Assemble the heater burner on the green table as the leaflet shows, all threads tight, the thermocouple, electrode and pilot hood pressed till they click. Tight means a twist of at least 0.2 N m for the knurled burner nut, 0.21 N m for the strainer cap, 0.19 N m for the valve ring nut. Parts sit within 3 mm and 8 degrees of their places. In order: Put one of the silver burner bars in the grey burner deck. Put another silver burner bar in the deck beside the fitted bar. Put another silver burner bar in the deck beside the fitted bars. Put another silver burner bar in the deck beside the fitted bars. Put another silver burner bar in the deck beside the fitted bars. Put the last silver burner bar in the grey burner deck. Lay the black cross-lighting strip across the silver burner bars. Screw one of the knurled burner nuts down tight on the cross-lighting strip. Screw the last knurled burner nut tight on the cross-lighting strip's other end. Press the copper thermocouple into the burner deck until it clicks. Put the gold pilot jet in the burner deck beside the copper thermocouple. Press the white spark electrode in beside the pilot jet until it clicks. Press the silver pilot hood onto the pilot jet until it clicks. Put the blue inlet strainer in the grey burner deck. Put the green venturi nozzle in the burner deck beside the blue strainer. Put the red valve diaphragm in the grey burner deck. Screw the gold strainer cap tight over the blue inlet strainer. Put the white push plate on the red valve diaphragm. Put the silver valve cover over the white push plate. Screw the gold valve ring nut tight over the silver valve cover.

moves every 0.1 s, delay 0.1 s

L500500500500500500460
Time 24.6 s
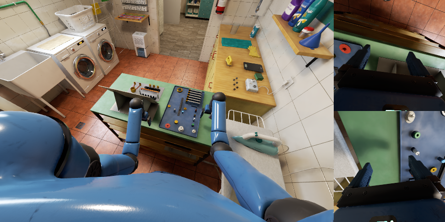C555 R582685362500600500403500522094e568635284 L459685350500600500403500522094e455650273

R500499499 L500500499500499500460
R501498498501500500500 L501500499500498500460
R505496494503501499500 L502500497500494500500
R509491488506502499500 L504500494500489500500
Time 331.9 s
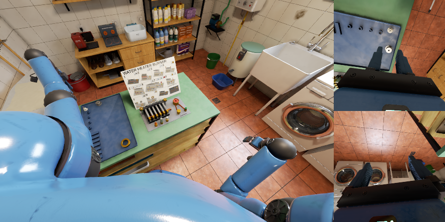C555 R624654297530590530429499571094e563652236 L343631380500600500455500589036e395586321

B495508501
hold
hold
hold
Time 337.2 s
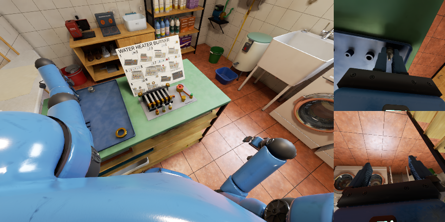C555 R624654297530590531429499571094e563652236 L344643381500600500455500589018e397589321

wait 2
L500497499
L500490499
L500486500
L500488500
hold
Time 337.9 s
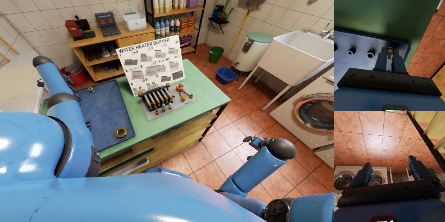C555 R624654297530590531429500571094e563652236 L344640381500600500455500589018e397589321

L500504500
L500512500
L500513500
L500509500
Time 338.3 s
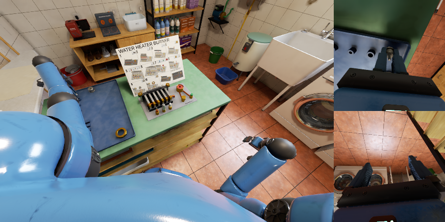C555 R624654297530590531429499571094e563652236 L344641381500600500455500589018e396589321

L500504500
hold
hold
R500499500
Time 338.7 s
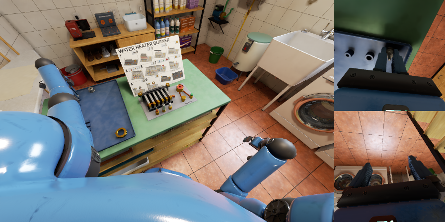C555 R624654297530590531429499571094e563652236 L344643381500600501455500589018e397590321

R500495500e500496500 L500496500e500497500
R500489500e500489500 L500489500e500490500
R500483500e500482500 L500481500e500483500
R500477499e501479501 L500476499e500480500
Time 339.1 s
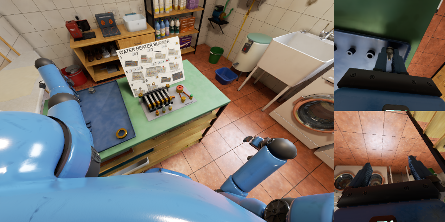C555 R624653297530590531429500571094e563653236 L344643381500600500455500589018e397591320

R500474499e503479503 L500474499e500479500
R501476500e502480502 L500477500e500479500
R501480500e500480500 L500479500e500479500
R500480500e500479500 L501479500e500480500
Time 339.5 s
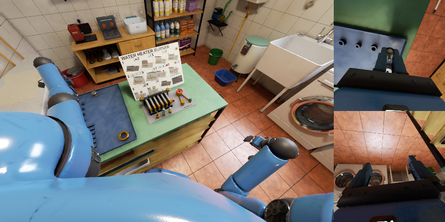C555 R624652297530590531429499571094e564652237 L344641381500600501455500589018e397589321

R500479500e500479500 L500479500e500480500
R500479500e500480500 L500479500e500479500
R500480500e500480500 L500479500e500480500
R500481500e499480499 L500481500e500481500
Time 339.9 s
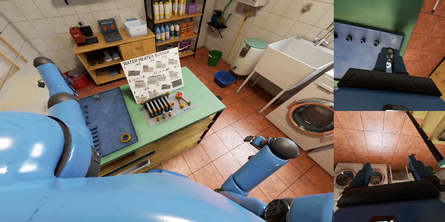C555 R624652297530590531429499571094e564653237 L344641381500600501455500589018e397590321

R500480500e499480499 L500481500e500480500
R500482500e498480498 L500482499e500480500
R500488500e496482496 L500487499e500483500
R500495499e497490497
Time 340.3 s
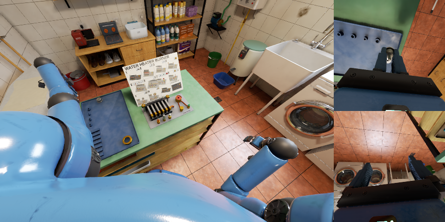C555 R624653297530590531429500571094e564653237 L344642381500600500455500589018e397591320

hold
hold
hold
hold
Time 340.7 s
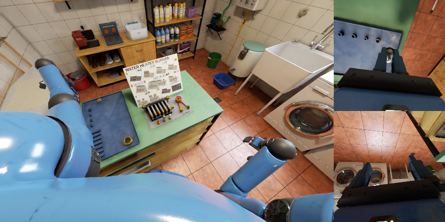C555 R624654297530590531429499571094e563652236 L344643380500600500455500589018e397590320

L504499501501501501500
L509499502502502502500
L519500502504504504500
L526500502506506505500
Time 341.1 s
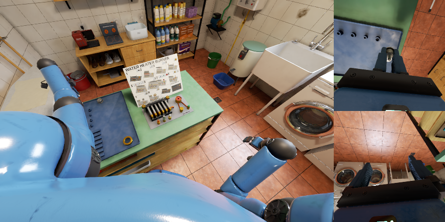C555 R624653297530590531429500571094e563652236 L346643381499600502456498590018e399594320

L531500502507507506500
L540499502508509506500
L549499501509511507500
L557500500509513507500
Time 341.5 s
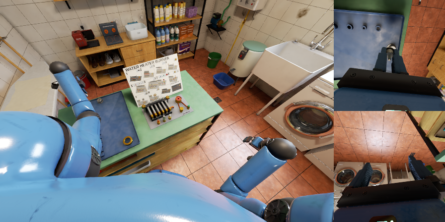C555 R624654297530590531430500571094e563652236 L362643382489598516470482593018e410615314

L563500499507514505500
L567501497505514503500
L568502495502515502500
L568507494500515501500
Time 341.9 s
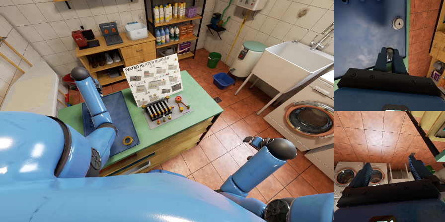C555 R624654297530590531430500571094e563652236 L390643381486595528491470595018e426631307

L569514493499515500500
L569517493499515499500
L569516493499515499500
L569512494500515500500
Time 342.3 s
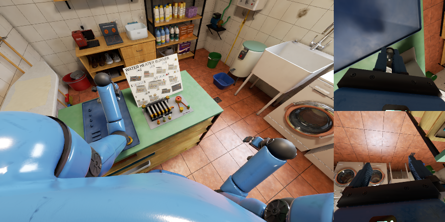C555 R624654297530590531430500571094e563652236 L420649378492595530513471595018e440639300

L569509496500515500500
L569506498500515499500
L568502499499515499500
L568499501499515499500
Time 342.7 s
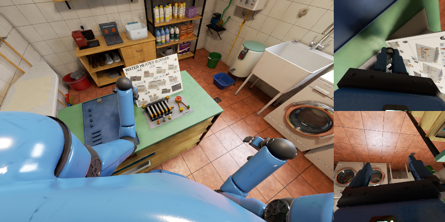C555 R624654297530590531430500571094e563652236 L450652377498595531534471590018e452643294

L568495504500515499500
L567492508500515499500
L567489511499515499500
L567490514497515500500
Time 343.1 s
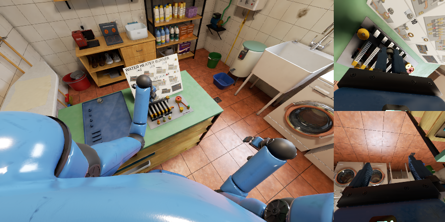C555 R624654297530590531430500571094e563652236 L480650379506595530553472580018e462641297

L566493518494515502500
L561499520491514504500
L553508521490513505500
L546514521490511505500
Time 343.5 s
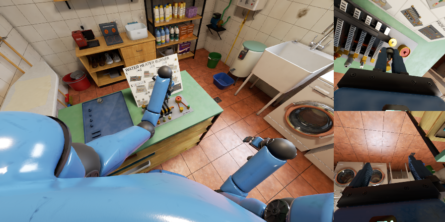C555 R624654297530590531430500571094e563652236 L507648387506598518570483569018e475631310

L537517518491509504500
L528520516492507503500
L523521514494505503500
L516515510496503502500
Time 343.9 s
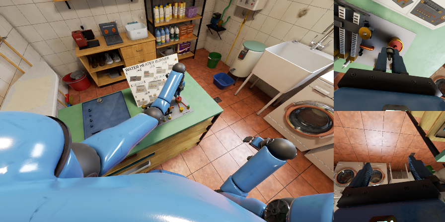C555 R624654297530590531429500571094e563652236 L523657394501600503579497561018e486615321

L508508506498502501500
L503503503
L500501501
L499500500
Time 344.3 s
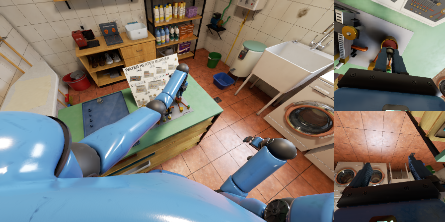C555 R624654297530590531429499571094e563652236 L526660397500600500581500559018e490607325

hold
hold
hold
L499505500499501500500
L499510501
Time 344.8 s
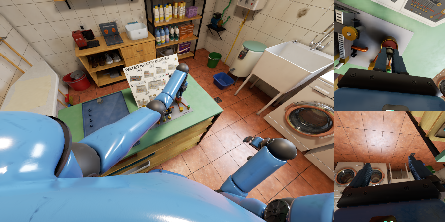C555 R624654297530590531429499571094e563652236 L526661397500600500581500559018e490607326

L500509501
L500505501
L500503500
hold
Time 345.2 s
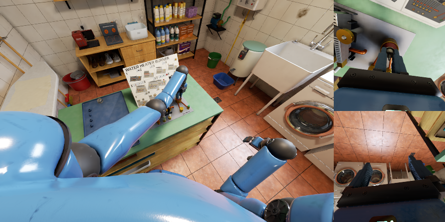C555 R624654297530590531429499571094e563652236 L526664397500600499581501558018e490606326

hold
hold
L500502500
L500505500
L500506500
